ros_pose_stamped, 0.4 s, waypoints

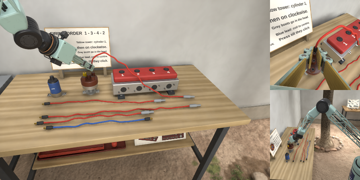R 959 -413 163, 51 -52 -68, -71 -71 0, 14. Base. Camera 149 -496 569, 80 -17 -58, -19 -98 3
pose: {position: {x: 0.9586, y: -0.4125, z: 0.1629}, orientation: {x: 0.847, y: -0.352, z: 0.367, w: 0.152}}
gripper: {position: 0.0137}
base: {forward: 0.0000, left: 0.0000, turn_left: 0.000}

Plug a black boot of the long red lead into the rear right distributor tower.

pose: {position: {x: 0.9586, y: -0.4136, z: 0.1642}, orientation: {x: 0.846, y: -0.351, z: 0.370, w: 0.154}}
gripper: {position: 0.0003}
base: {forward: 0.0000, left: -0.0001, turn_left: 0.000}
